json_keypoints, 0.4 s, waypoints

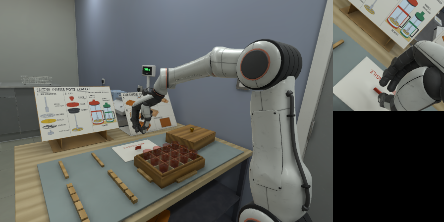R 671 -54 990, -1 1 -100, 99 11 -1, 12, tips 22 49 175, 33 83 177, 9 82 177, -14 57 93, -30 56 84. Base. Camera 4 405 1278, 71 -66 -23, -67 -74 6
{"arm": {"points": [672.4, -55.4, 1110.1, 655.5, -55.9, 990.3, 687.1, -52.3, 990.0], "thumb": [21.8, 49.3, 175.4], "index": [33.4, 82.5, 177.3], "middle": [9.1, 82.3, 177.3], "ring": [-13.8, 57.3, 92.6], "little": [-29.9, 55.7, 84.0]}, "base": [0.0, 0.0, 0.000]}

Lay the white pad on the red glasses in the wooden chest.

{"arm": {"points": [708.5, -67.4, 1071.8, 697.6, -66.6, 951.9, 719.1, -68.0, 951.8], "thumb": [22.2, 53.9, 174.8], "index": [33.1, 80.7, 177.0], "middle": [8.7, 80.7, 176.7], "ring": [-13.7, 57.3, 88.6], "little": [-29.3, 56.3, 80.7]}, "base": [0.0, -0.2, 0.000]}
